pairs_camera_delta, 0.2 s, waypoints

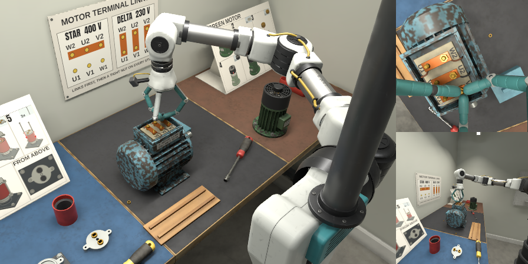R -110 -24 1199, -5 76 65, 19 -63 75, 5, tips 0 -9 166, 10 4 167, -6 6 167. Base. Camera 947, 5 -76 -65

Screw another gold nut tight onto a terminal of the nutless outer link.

position x=-2 y=+0 z=+0 rotation rx=+0.1 ry=+0.4 rz=+0.2 grip=-5 thumb thumb_x=+0 thumb_y=+2 thumb_z=-1 index index_x=-3 index_y=-2 index_z=-1 middle middle_x=+2 middle_y=-2 middle_z=-1 | base forward=+0 left=-1 turn_left=+0.0
